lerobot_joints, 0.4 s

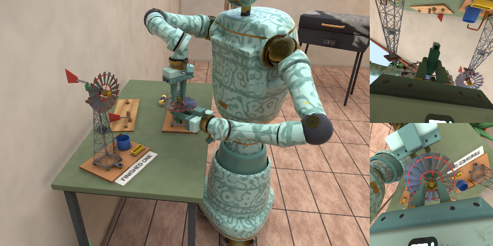R joints 112 1 -95 91 -110 103 -45, 418 69 259, 1 0 -100, 98 20 1, 29. L joints 50 62 -78 122 20 17 24, 416 76 197, 35 -94 -3, 94 35 0, 21. Torso joints 300. Base. Camera 860 940 729, -41 -76 -51, -88 47 0
{"right_j1.pos": 111.7, "right_j2.pos": 1.0, "right_j3.pos": -95.2, "right_j4.pos": 90.9, "right_j5.pos": -109.6, "right_j6.pos": 102.5, "right_j7.pos": -44.6, "right_grip.pos": 26, "left_j1.pos": 50.3, "left_j2.pos": 61.6, "left_j3.pos": -78.4, "left_j4.pos": 121.5, "left_j5.pos": 19.9, "left_j6.pos": 17.0, "left_j7.pos": 24.3, "left_grip.pos": 19, "t1.pos": 299.5, "forward.pos": 0.0, "left.pos": 0.0, "turn_left.pos": 0.0}

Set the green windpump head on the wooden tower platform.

{"right_j1.pos": 114.8, "right_j2.pos": 0.5, "right_j3.pos": -98.0, "right_j4.pos": 90.4, "right_j5.pos": -104.8, "right_j6.pos": 99.2, "right_j7.pos": -100.0, "right_grip.pos": 26, "left_j1.pos": 50.3, "left_j2.pos": 61.9, "left_j3.pos": -78.2, "left_j4.pos": 122.0, "left_j5.pos": 20.1, "left_j6.pos": 16.8, "left_j7.pos": 24.4, "left_grip.pos": 0, "t1.pos": 297.7, "forward.pos": 0.0, "left.pos": 0.0, "turn_left.pos": 0.0}
